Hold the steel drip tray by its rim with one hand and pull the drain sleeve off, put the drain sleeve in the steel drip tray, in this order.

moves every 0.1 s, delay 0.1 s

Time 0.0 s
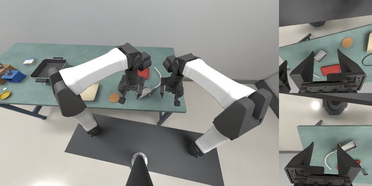C560 R544627317501600500401501517075 L487616312500600500401501517075

hold
R500500500500489500500 L500503502501498500500
R500500500500471500500 L499506505501494500495
R500500501500454500500 L499512508502491501500
R499500501500445500500 L500517512502490501492
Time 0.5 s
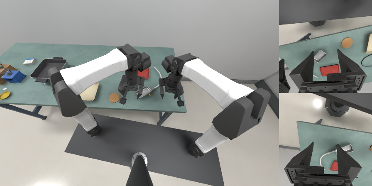C560 R545627317501600500401501483075 L487618314500600501401500511070

R499501501500441500500 L500521514503490500500
R500501500500441500500 L500523515503489500497
R499503504500450501500 L500524515502489501500
R498505510501464503500 L501522515502489501497
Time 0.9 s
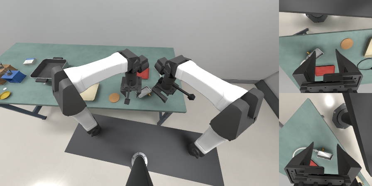C560 R545628318499600500446500416075 L487628320499600505400499495061

R495509519502475506500 L501522515502489501500
R493515525502479507500 L501523515502489501497
R494519529501480506500 L501523516502489501500
R495519531501481506500 L502522517502489501497
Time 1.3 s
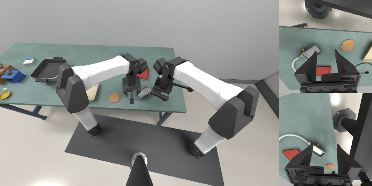C560 R542633326491600501469499405075 L488635325498600508402499482058

R494518532502481506500 L503521516502490501500
R494517533502480507500 L503522516502490501496
R493518532502480506500 L503522517502489501500
R493519532501480506500 L503521517502489501497
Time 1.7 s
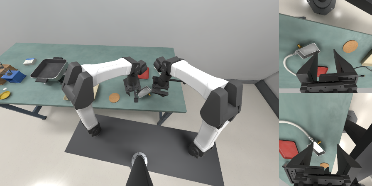C560 R540639338483599500496499400075 L489643332496599510405499469051

R491520531501480506500 L505521517502489501500
R490521531502480507500 L506520517503489501500
R489521530502480507500 L507518517503489501500
R488522530501480506500 L507514516503489501497
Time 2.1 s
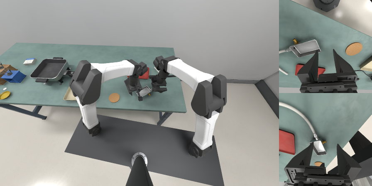C560 R536647350475597496523502403075 L491650338493599513411499455048

R487521527501481506500 L507510514502490501500
R488520522501481506500 L505507511502491501500
R490516516501482506500 L503505507502494500500
R491512511501484505500 L501505504
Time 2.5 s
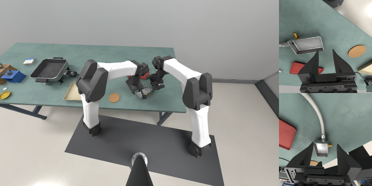C560 R531654359469595490547507412075 L494653342491598515416500445045

R494509506501489504500
R497507503
R500505501
L499503500
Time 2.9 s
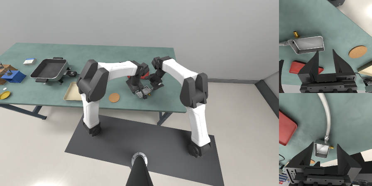C560 R530656361467594489555510417075 L494654342491598515417501445045

hold
hold
R500504499499500500488 L498503501499499501493
R498509498498500500500 L499509503499499500500
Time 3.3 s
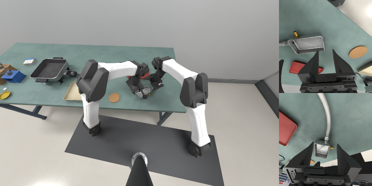C560 R529656360467594489555509417064 L494654342491598515417500445038

R497516497497501501486 L501515505499499499491
R497521498496501502500 L502519504499499498500
R497523498496502502490 L501521502499499497494
R496522498 L500521500499499498500
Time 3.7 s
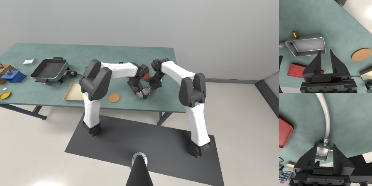C560 R528663360465593485554507416040 L495660344493599514417502444023

R499520499499501501496 L499519500499499499497
R501516500 L499515501
R499512498499500500500 L499511500
R500508498
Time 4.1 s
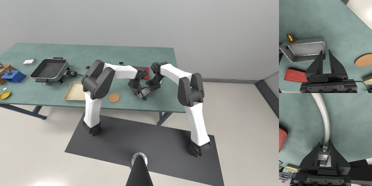C560 R528668360464592485554507416036 L495666344494599513418503443020

hold
hold
R500504498499500500464 L499503500500500500480
hold
hold
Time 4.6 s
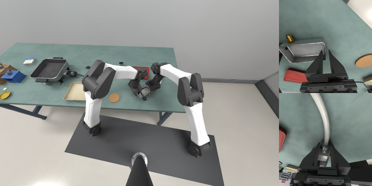C560 R528668360464592485553507416023 L495666344494599514418503443007

hold
L499502499
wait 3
R512503508501502496500 L487510489495501506500
R525503516503503492500 L475518479490501511500
R535501524505504488500 L463524469486503516500
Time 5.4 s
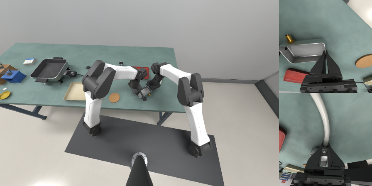C560 R529668360465592485553506416017 L494666344494599513418502443003

R546500532507506484500 L451530459482504522500
R557498539510508481500 L439534448477505527500
R568496546514508479500 L429537439473506531500
R571494550522509481500 L426537436472506533500
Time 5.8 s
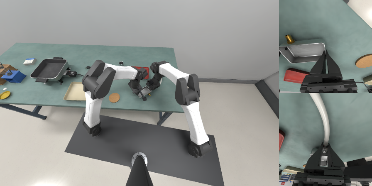C560 R530668361468593481553500415017 L494667344493599513417501444003

R573492553529510484500 L425536435471506533500
R575491555533512487500 L423534434471506534500
R577490556532513487500 L422534432471507534500
R566491548521511484500 L421533432470507534500
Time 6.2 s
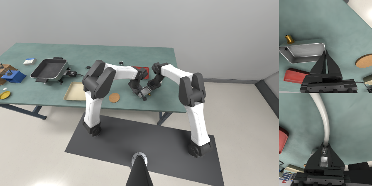C560 R542667370468595506546521414017 L493667343491599511417499444003

R533495521502505486500 L422533433
R505497505496499491500
L426533435472505533500
hold
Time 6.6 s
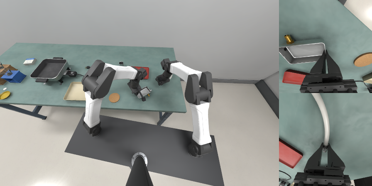C560 R551666375481598508545516412017 L492668342490599511416498445003

R498500501500500499500
hold
hold
R499495501 L438527446477504527500
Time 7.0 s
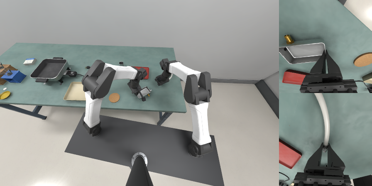C560 R550666375481598508545516412017 L492668342490599511416498445003

R498492501 L450521457482502521500
R498490501 L463516467487501515500
R497488500500501499500 L475512476491500509500
R495488499 L487507487496499504500
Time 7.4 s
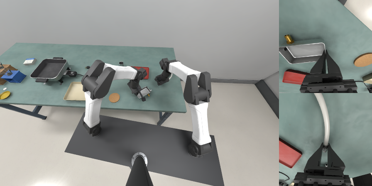C560 R550665375481598507545515412017 L492667343492599512417500445003

R493487499 L498503496500498499526
R490487497501501499500 L499502498500498499500
R485485494 L497500498
R476483489501502499500 L497497498
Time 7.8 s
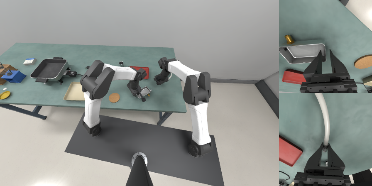C560 R547662373483598506544513411017 L493667343495599513418503443029

R469483484500502499500 L498492499
R464486480499503499500 L498479500
R462489477499503499500 L496466499
R462492477499503499500 L485464491
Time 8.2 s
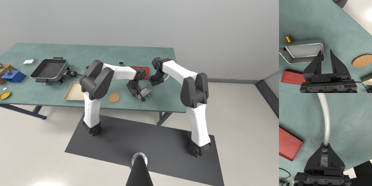C560 R534658366484599505541511410017 L492663342493599512418501443029

R463495476499503499500 L473471481
R463497477499503499500 L463481473
R462499477500503499500 L460488471
R462502478500503499500 L458493469
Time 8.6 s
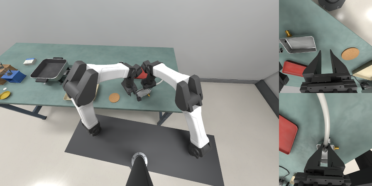C560 R520657356485599503538508408017 L481652335494599513418503443029

R464508480499502499500 L459496470
R471516484499502499500 L466498475
R479522488 L476498482
R487521493 L487499490
